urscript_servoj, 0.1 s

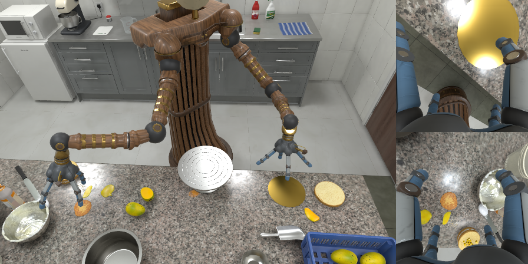R joints 42 73 67 78 -54 -90 49, 285 -1047 1082, 9 -36 -93, -94 -34 4, 195, tips 0 -110 179, 109 0 179, 0 109 179, -109 0 179. L joints 17 50 -58 81 -137 87 -1, 810 -22 902, 24 -24 -94, 66 -67 34, 195, tips 0 110 179, 144 0 159, 0 -110 179, -144 0 159. Torso joints 372. Camera 1240 -949 2132, -56 43 -71, 64 77 -5
servoj([0.7379, 1.2779, 1.1660, 1.3585, -0.9489, -1.5704, 0.8493]) # right
rq_move(0) # right
set_thumb([0.000, -0.110, 0.179]) # right
set_index([0.109, 0.000, 0.179]) # right
set_middle([0.000, 0.109, 0.179]) # right
set_ring([-0.109, 0.000, 0.179]) # right
servoj([0.2973, 0.8706, -1.0166, 1.4147, -2.3923, 1.5231, -0.0092]) # left
rq_move(0) # left
set_thumb([0.000, 0.110, 0.179]) # left
set_index([0.144, 0.000, 0.159]) # left
set_middle([0.000, -0.110, 0.179]) # left
set_ring([-0.144, 0.000, 0.159]) # left
set_torso([0.372])

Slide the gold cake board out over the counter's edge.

servoj([0.7380, 1.2766, 1.1666, 1.3576, -0.9485, -1.5691, 0.8499]) # right
servoj([0.2984, 0.8651, -1.0203, 1.4126, -2.3957, 1.5164, -0.0105]) # left
set_index([0.146, 0.000, 0.158]) # left
set_ring([-0.146, 0.000, 0.158]) # left
